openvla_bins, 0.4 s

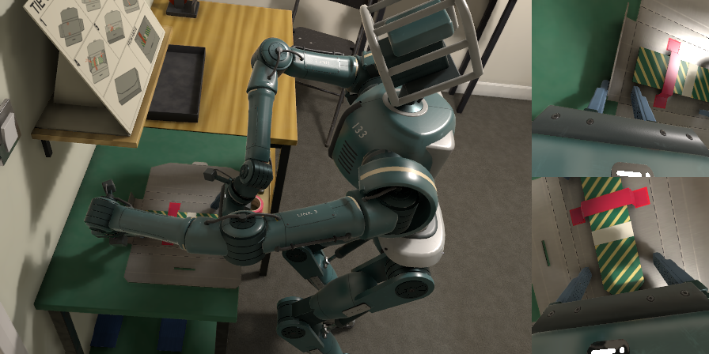R -133 116 1239, -54 59 61, 2 -71 70, 109. L -329 138 1187, 1 29 96, 100 -2 0, 40. Base. Camera 989, 10 -70 -71

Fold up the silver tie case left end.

128 128 128 128 128 128 253 138 123 123 128 128 130 130 128 128 128
